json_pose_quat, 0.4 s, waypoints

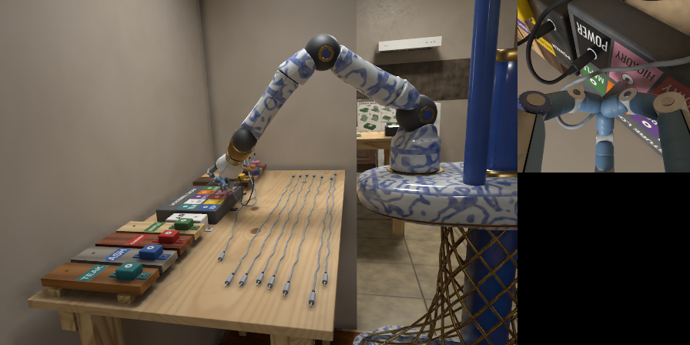R 686 8 82, 54 -53 -66, 38 85 -37, 1, tips 0 -9 134, 5 3 131, -8 6 134. Base. Camera 244 1155 395, 25 -94 -23, -97 -24 -6
{"arm": {"position": [0.686, 0.008, 0.082], "rotation": [0.333, 0.117, 0.902, -0.248], "gripper": 0.001, "thumb": [0.000, -0.009, 0.134], "index": [0.005, 0.003, 0.131], "middle": [-0.008, 0.006, 0.134]}, "base": [0.000, 0.000, 0.000]}

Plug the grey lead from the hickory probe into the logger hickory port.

{"arm": {"position": [0.685, 0.009, 0.066], "rotation": [0.331, 0.116, 0.903, -0.247], "gripper": 0.000, "thumb": [0.000, 0.005, 0.123], "index": [-0.008, -0.005, 0.119], "middle": [0.009, -0.005, 0.118]}}
